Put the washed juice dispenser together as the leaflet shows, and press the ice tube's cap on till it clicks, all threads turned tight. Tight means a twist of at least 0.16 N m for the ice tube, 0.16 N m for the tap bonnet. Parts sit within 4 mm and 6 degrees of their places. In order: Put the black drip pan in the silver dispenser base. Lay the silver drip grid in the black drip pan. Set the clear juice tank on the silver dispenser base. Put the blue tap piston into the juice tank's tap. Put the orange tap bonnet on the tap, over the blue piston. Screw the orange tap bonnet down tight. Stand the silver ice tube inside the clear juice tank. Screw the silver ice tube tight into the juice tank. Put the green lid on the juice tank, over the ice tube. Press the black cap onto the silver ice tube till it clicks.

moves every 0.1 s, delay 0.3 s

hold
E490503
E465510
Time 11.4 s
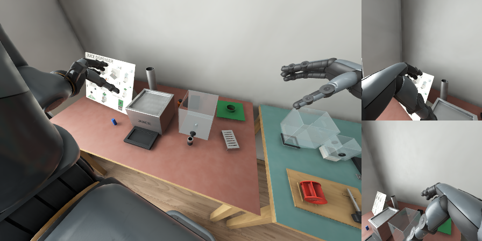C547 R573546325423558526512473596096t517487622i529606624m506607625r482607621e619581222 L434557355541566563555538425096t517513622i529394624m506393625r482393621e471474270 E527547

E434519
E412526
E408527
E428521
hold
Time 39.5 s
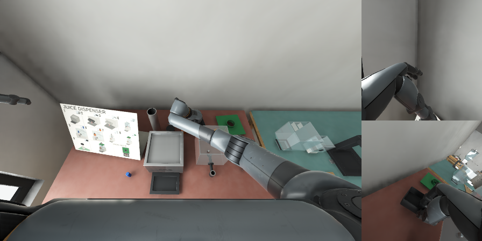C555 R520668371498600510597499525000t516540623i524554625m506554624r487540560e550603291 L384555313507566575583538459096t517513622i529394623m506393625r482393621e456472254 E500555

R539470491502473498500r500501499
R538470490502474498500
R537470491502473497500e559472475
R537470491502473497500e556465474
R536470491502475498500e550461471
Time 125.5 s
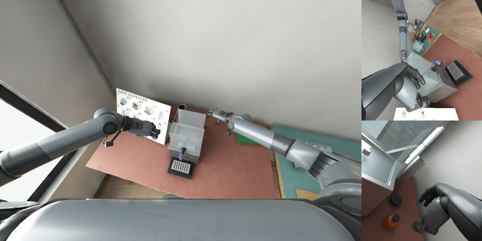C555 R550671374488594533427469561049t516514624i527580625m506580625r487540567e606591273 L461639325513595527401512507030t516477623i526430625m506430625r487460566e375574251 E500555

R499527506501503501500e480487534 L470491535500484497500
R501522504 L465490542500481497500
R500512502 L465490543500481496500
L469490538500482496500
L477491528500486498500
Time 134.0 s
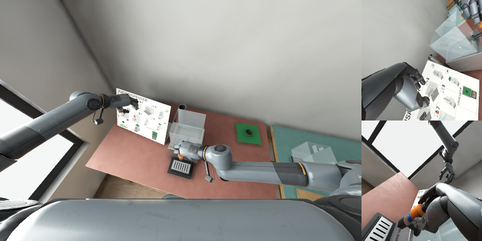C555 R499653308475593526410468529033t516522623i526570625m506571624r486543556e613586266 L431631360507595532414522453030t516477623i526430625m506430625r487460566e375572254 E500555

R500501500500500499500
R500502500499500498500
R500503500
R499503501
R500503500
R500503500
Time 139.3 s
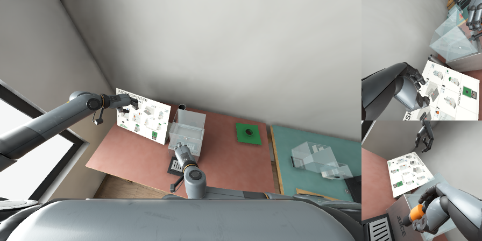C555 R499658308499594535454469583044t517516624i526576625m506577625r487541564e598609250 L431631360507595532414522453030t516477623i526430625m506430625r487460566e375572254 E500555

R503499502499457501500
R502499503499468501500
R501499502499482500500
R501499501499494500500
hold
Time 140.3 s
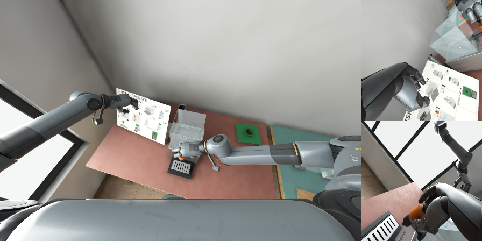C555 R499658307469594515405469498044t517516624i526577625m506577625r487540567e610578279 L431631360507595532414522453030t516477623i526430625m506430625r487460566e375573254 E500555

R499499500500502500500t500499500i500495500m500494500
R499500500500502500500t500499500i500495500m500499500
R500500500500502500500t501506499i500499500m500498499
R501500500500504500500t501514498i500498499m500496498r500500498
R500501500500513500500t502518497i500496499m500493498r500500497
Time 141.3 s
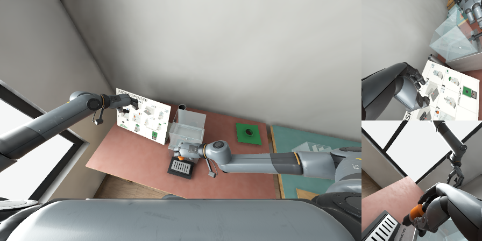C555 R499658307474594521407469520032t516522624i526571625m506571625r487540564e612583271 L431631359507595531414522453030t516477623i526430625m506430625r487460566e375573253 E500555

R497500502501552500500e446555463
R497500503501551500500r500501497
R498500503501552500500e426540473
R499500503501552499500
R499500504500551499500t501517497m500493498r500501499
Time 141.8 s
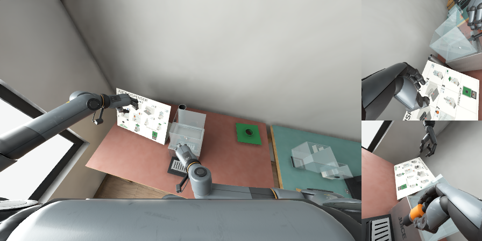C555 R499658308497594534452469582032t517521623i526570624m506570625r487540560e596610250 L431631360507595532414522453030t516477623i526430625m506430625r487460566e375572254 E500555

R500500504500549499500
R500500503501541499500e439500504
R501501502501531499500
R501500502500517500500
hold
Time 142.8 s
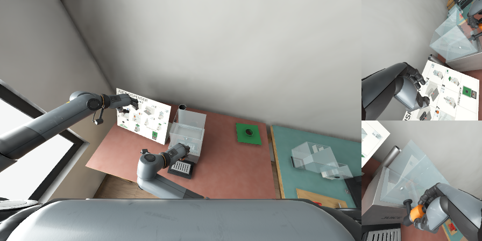C555 R499659308532594509570470564032t515521623i526569624m506570625r487542557e542623240 L431631360507595532414522453030t516477623i526430625m506430625r487460566e376573254 E500555

R501500500500486500500t500499500i500501500m500501500r500499500e520503498
R501500500500475500500t500499500i500501500r500499500
R502500498501462500500t500499500i500502500m500502500
R502500497501452500500t500499500i500503500m500503500
R502500497500448500500t499497500i500505500m500506500r500500502
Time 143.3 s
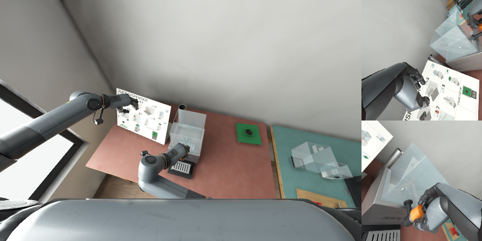C555 R499659308532594513564469570035t516519624i526570624m506570625r486542557e547624240 L431631360507595532414522453030t516477623i526430625m506430625r487460566e376573254 E500555

R502500497500447500500t500498499r500499505e582473520
R502500497500447501500i500503500r500498506
R502500498499448501500t501501500r500499506e571452533
R502499499499447500500i500501500r500500505
R503499500500446500500
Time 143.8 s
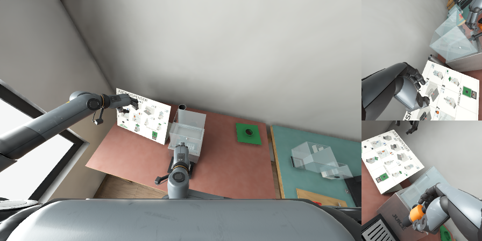C555 R499658308515594532498468595042t516516624i526574624m506575625r487542558e583618244 L431631360507595532414522453030t516477623i526430625m506430625r487460566e375572254 E500555

R503499500500446501500e531444542
R503499500499449501500r500500501
R504499501498458500500
R503499501498468500500
R501499501499482500500
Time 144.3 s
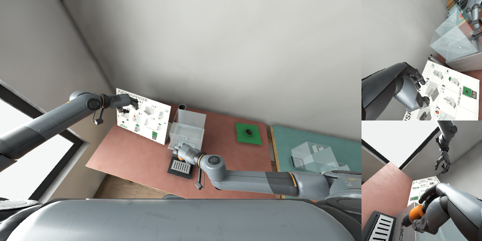C555 R499658307480593529415468542044t517516624i526576624m506577625r487540566e611591264 L431631360507595532414522453030t516477623i526430625m506430625r487460566e375572254 E500555

hold
R501500498
hold
Rt500503500i500498501m500496500
Rt500505500i500496500m500494499
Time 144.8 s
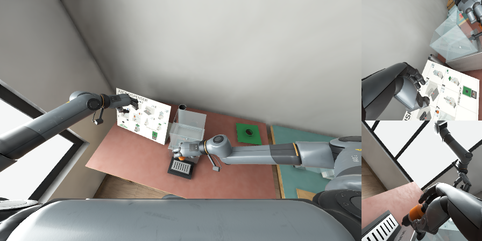C555 R500658307469594516405469498044t517516624i526576624m506577625r487540567e611578278 L431631359507595531414522453030t516477623i526430625m506430625r487460566e376572253 E500555

R499500500500501500500t500505500i500495500m500494499
R499500500500502500500t500504500i499495500m500494500
Rt500499500i500496500m500500501
R500500499500502501500i500498500m500501500
Rt500507499m500497499r500500499
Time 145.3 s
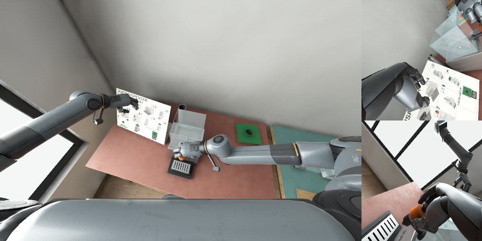C555 R500658307469594516405469498036t517520624i526573624m506572624r487540567e611578278 L431631359507595531414522453030t516477623i526430625m506430625r487460566e375572253 E500555

R500500500500502500500t501514498i500496499m500494498r500500497
R500499500500504500500t501512498i500495499
R499499499500513500500t501512498i500494499m500493498r500500497
R499500499500524500500t501512498i499493499m500492498r500500497
R498500498500536500500t501514497r500500497e499532463
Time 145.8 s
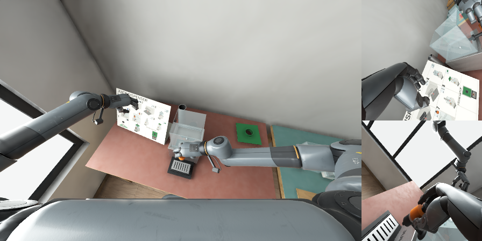C555 R500658307469594517405469502034t517521624i526570625m506571625r487540565e611579277 L431631360507595532414522453030t516477623i526430625m506430625r487460566e375572254 E500555

R498500498501546500500t502516497i499492498m500491497r500500497
R498500499501550500500r500500497e475551456
R497500499500551500500
R496500500501552499500r500501498e445555463
R497500501501552499500e433550468
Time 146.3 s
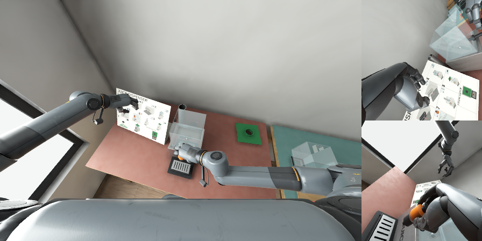C555 R499658307482594529419469550032t516521624i526570625m506571625r487540561e610593261 L431631360507595531414522453030t516477623i526430625m506430625r487460566e375572254 E500555

R497500501501552500500
R497500502500552500500r500501499
R498500502500551499500e419517488
R498500502500548499500
R499501502500541499500e438500503
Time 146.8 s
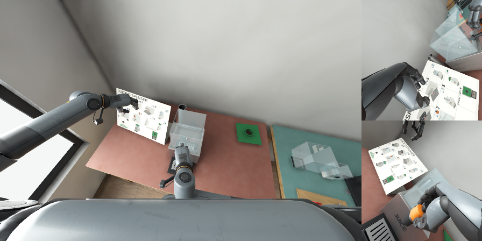C555 R499658308513594531496469595032t517521624i526569625m506570625r487541558e580620242 L431631360507595532414522453030t516477623i526430625m506430625r487460566e376572254 E500555

R499500501500530499500e457497509
R500500500500516499500
hold
R501500500501501500500
hold
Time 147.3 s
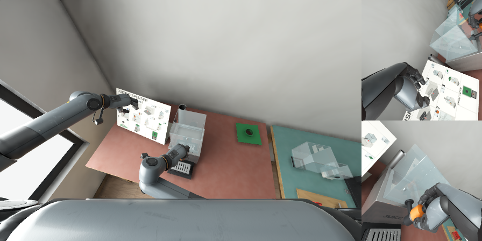C555 R499659308532594511566470568032t516521624i526569625m506570625r487542557e545623239 L431631359507595531414522453030t516477623i526430625m506430625r487460566e376572254 E500555

hold
R501500500500499500500t501512498i500494499m500494498
R501500500500496500500t500504500i500498500m500498500
R501500499500487500500t500499500i500501500m500501500
R501500498500475500500t500499500i500501500m500501500
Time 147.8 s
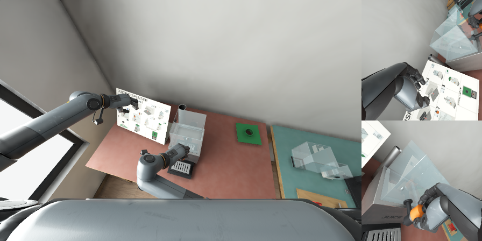C555 R499659308532594510570469565032t517521624i526569625m506570625r487542557e543623240 L431631360507595532414522453030t516477623i526430625m506430625r487460566e376572254 E500555

R502501498501463500500t500499500i500502500m500502500
R502501498501453500500t500498500i500502500m500502500
R503500498501449500500t500496500i501505500m500505500r500499501
R503499499500448501500r500499505e582473520
R503500499500448501500t500499500r500499505
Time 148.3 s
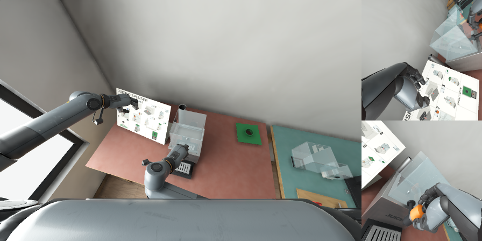C555 R499659308527594521542469585037t517519624i526571625m506572625r487542557e558624239 L431631360507595532414522453030t516477623i526430625m506430625r487460566e376572254 E500555

R503500500500448501500i500502500r500499506e569452533
R502499500500448500500i500501500r500499505
R503499501500448501500e544443540
R503499501499448501500r500500502
R503499502499450500500
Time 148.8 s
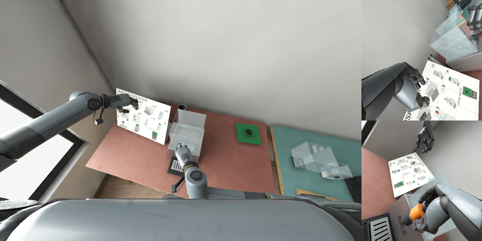C555 R499659307498594535453468582045t517516624i526576625m506577625r487541562e599608251 L431631360507595532414522453030t516477623i526430625m506430625r487460566e375572254 E500555

R503499503499458501500r500500501
R502499504499468501500
R501499502499483500500
R500499501499494500500
hold
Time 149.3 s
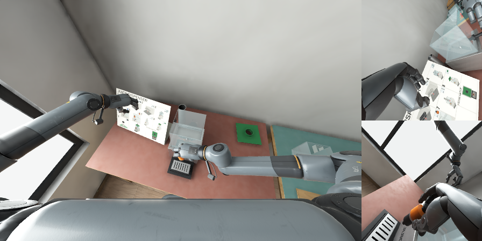C555 R499659307473594523407469518045t517516624i526577625m506577625r487540566e612582273 L431631360507595532414522453030t516477623i526430625m506430625r487460566e375573254 E500555

hold
hold
hold
R499500501
R499500501
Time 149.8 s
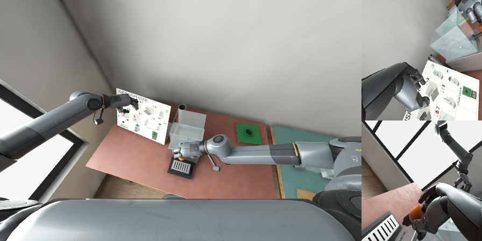C555 R500659307469594515405469497045t517516624i526577625m506577625r487540567e610579279 L431631360507595532414522453030t516477623i526430625m506430625r487460566e375573254 E500555

hold
R500500501
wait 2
R500500500500501500500t500506500i499495500m500494500
hold
R500500500499502500500t500502500i499495500m500494500
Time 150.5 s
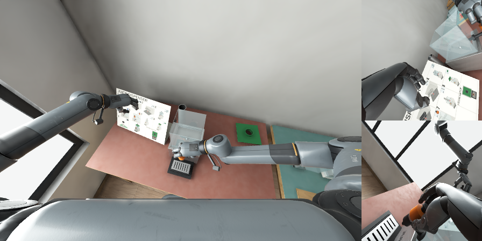C555 R499659307469594515405469497045t517516624i526577625m506577625r487540567e610579279 L431631360507595532414522453030t516477623i526430625m506430625r487460566e375573254 E500555

Rt500499500i499494500m500494500
R499500499500502500500i500499500m500494500
Rt500508498i500498499m500498498r500500499
R501501500500502500500t501516497i500496499m500497498r500500497
R501501500500504500500
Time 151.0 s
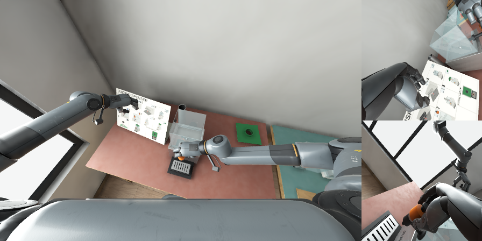C555 R499659308469594516405469500036t517518624i526571625m506570625r487540567e610579278 L431631360507595532414522453030t516477623i526430625m506430625r487460566e375573254 E500555

R499500499500513500500t502512498i500495499m500495499r500500497
R498500499500524500500r500500497
R497500498500536500500t502513498i499493499m500494498r500500497e499533461
R497500498501546500500t502514497m500493497r500500497
R497500499501551500500t502516496i499492498r500500497e475553455
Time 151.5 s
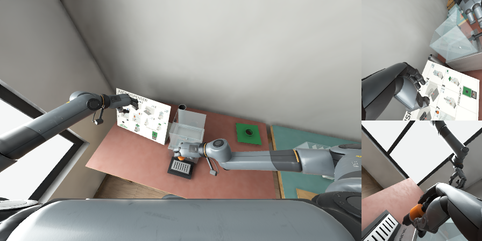C555 R499659307471594519405469510034t516521623i526571625m506570625r487540564e611581274 L431631359507595531414522453030t516477623i526430625m506430625r487460566e375572253 E500555

R497500500500552500500t503516497
R497500501501552500500r500501498e446554463
R497500501501552499500m500493498
R497500502501552499500e424540472
R497500503500552500500r500501499
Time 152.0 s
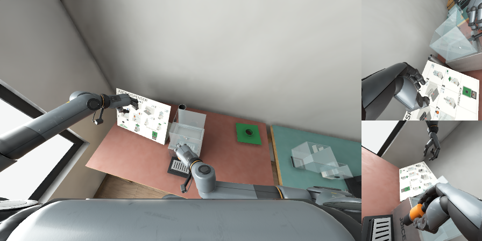C555 R499659308497594534451469582033t516521623i526570624m506570624r487540559e602605253 L431631360507595532414522453030t516477623i526430625m506430625r487460566e375572254 E500555

R498500503500552500500
R498500503500550499500e422507496
R499500503500542499500
R499500503501531499500e458497511
R500500502501517499500
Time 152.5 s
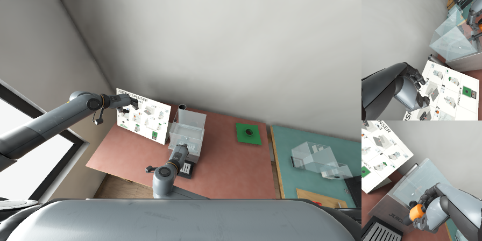C555 R499659308525594521541470586033t517520624i526570624m506569624r487542557e563624238 L431631360507595532414522453030t516477623i526430625m506430625r487460566e376572254 E500555

hold
hold
hold
Rt503513498i500495499m500495499r500501499
R500500501500497500500t501504500i500498500m500498500r500501500
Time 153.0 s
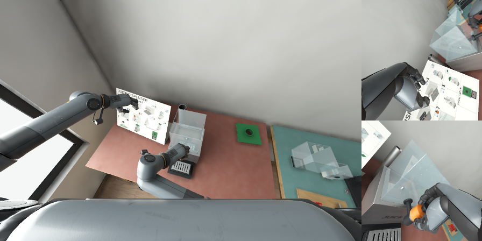C555 R499659308532594510570470565033t516520623i526570624m506569624r487542557e543623241 L431631360507595532414522453030t516477623i526430625m506430625r487460566e376572254 E500555

R501500500500487500500t500499500i500501500m500501500r500499500e521502502
R501500499501475500500t500499500i500501500r500499501
R501500499501462500500t500499500i500502500m500502500
R502501498500453500500t500498500i500503500m500502500
R503500497500449500500t500496500i500504500m500504500e581484514
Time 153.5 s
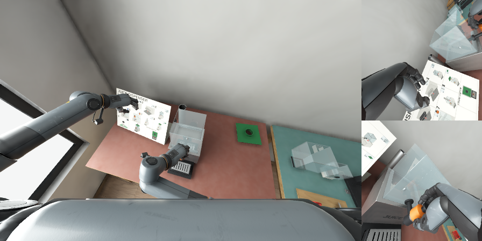C555 R499659308531594514560469574036t516519624i526571624m506571625r487542557e547624241 L431631360507595532414522453030t516477623i526430625m506430625r487460566e376573254 E500555

R503500498500449501500
R503500499500448501500t500499500i500502500m500504500r500499502e577461528
R502500499500448501500t500501500i500502500r500499505
R503500499500447500500r500499505e557444535
R503499500500447500500r500499506
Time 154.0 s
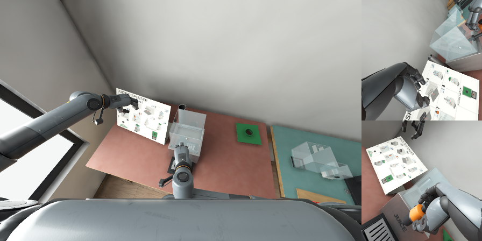C555 R499659308508594533479469593044t516515624i526575624m506575625r487542558e584618247 L431631360507595532414522453030t516477623i526430625m506430625r487460566e375573254 E500555

R503499501499447501500
R503500501499450501500t500501500r500500503
R503499502499458501500
R502499503499468501500
R501499502499482500500
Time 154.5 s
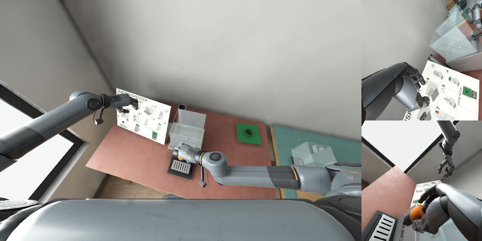C555 R499659307477594527411469533045t516516624i526577624m506577625r487540565e611590265 L431631360507595532414522453030t516477623i526430625m506430625r487460566e375572254 E500555

hold
hold
hold
hold
hold
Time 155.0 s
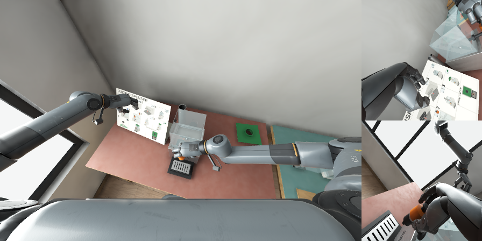C555 R500659307469594515405469497044t516516624i526577624m506577625r487540566e610579278 L431631359507595531414522453030t516477623i526430625m506430625r487460566e376572254 E500555

Rt500506500i500495500m500494500
R500500500500501500500
R500500500500502500500m500494500
R500500499500502500500t501500500i500496500m500494500
R499500499500502500500i500496500m500499499
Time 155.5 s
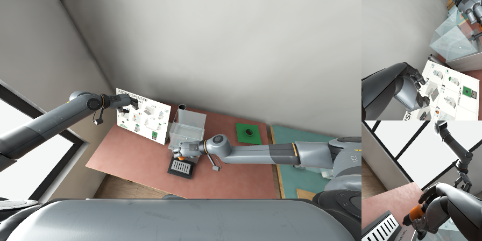C555 R500659307469594515405469498039t516519624i526574624m506574625r487540566e610579278 L431631359507595531414522453030t516477623i526430625m506430625r487460566e376572254 E500555

R500500500500502500500i500496500m500500499
R500500500500502500500t501507499i500500499m500497499
R500500500500504500500t501513498i500498500m500493499r500500498
R500500499500513500500t501514497i500497499m500493498r500500497
R499500499500524500500t501514497i500495499m500493498e504516478
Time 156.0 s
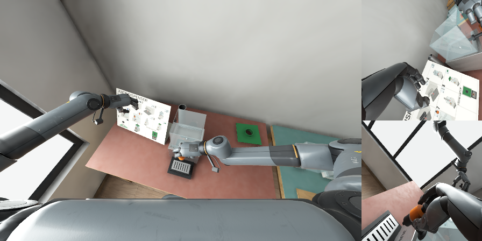C555 R499659307470594516405469501036t516519624i526570625m506571625r487540566e611580277 L431631359507595531414522453030t516477623i526430625m506430625r487460566e376572254 E500555

R498500498500537500500t502515497i500494498m500492497r500500497
R497500499501546500500t502516497i499493499m500491497r500500497e490539465
R497500499501550500500
R496500500501552500500r500500497e463555466
R496501501500552500500e449556468
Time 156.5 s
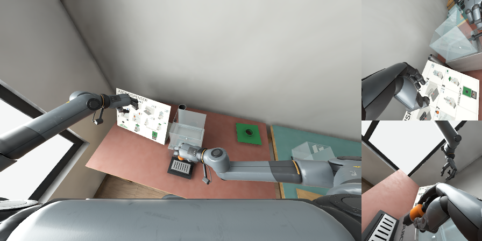C555 R499659307479594527415469542032t516522623i526570624m506570625r487540562e611587268 L431631360507595531414522453030t516477623i526430625m506430625r487460566e375572254 E500555

R497501502500551500500e437551469
R497501502501552499500r500501498
R497501503501552499500
R498501503500551499500e419521485
R499501504500550499500r500501499
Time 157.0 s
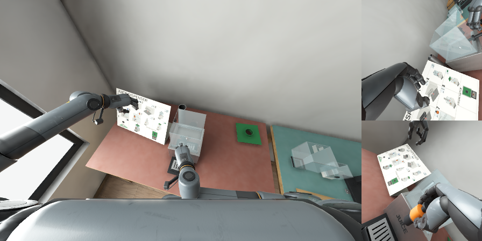C555 R499659308509594532486469594032t516521624i526570625m506570625r487540559e590614251 L431631360507595532414522453030t516477623i526430625m506430625r487460566e375573254 E500555

R499501503500542499500
R500500503500531499500
R500500502500517500500
hold
hold
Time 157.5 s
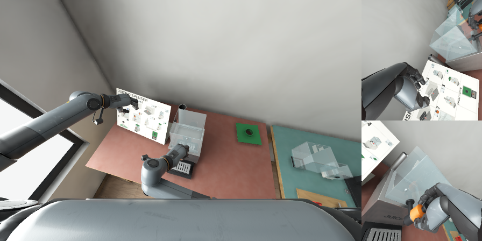C555 R499659308531594513563469571032t515521624i526570625m506570625r487542557e550624242 L431631360507595532414522453030t516477623i526430625m506430625r487460566e376572254 E500555

hold
R500501501500499500500t503512498i500495499m500494499r500501500
R500501500500496500500t501504500i500498500m500498500r500501500
R501500500500487500500t500499500i500501500m500501500r500499500
R501501499500475500500t500499500i500501500r500499500
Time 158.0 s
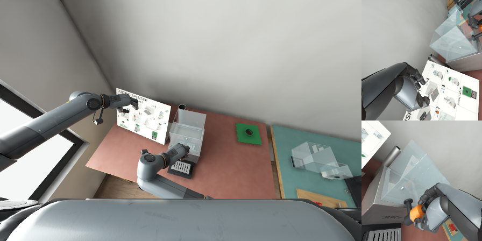C555 R499659308532594510570470565032t515521624i526570625m506570625r487542557e543623242 L431631360507595532414522453030t516477623i526430625m506430625r487460566e375572254 E500555

R501501499501462500500t500499500i500502500m500502500
R502500498501453500500t500498500i500503500m500502500e573494507
R503500497500449500500t499496500i501505500m500506500r500500502
R504500498500448500500t500497500r500499505e582471521
R503500498500448500500t501499500i500503500r500499505e577460528
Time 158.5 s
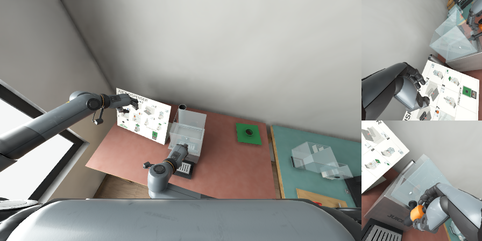C555 R499659308525594523534469589037t516518624i526572625m506572625r487542557e559624241 L431631360507595532414522453030t516477623i526430625m506430625r487460566e376572254 E500555

R503500499500448501500r500499506
R503500500500447501500r500499505
R503499500500447501500t500501500m500499500e543442537
R503499501499448500500r500500502
R503500502499450500500
